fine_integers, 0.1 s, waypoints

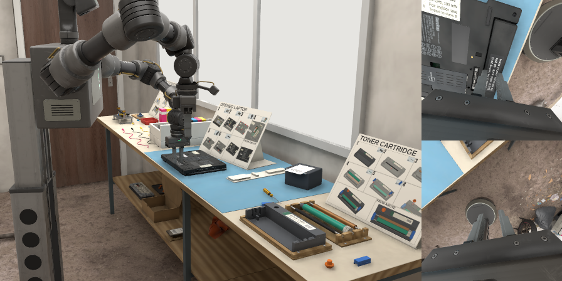R 450 -291 1142, 0 0 -100, 0 -100 0, 30. L 441 394 847, 0 0 -100, -94 -35 0, 21. Base. Camera 369 -1688 1457, 11 97 -24, 99 -11 0
45002,-29076,114194,-31408,10,-1,3044,44148,39377,84652,25791,-17931,-19,2053,0,0,0

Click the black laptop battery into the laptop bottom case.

44981,-29063,114255,-31384,108,-58,3044,44213,39328,88901,25872,-17989,80,5972,-20,0,5
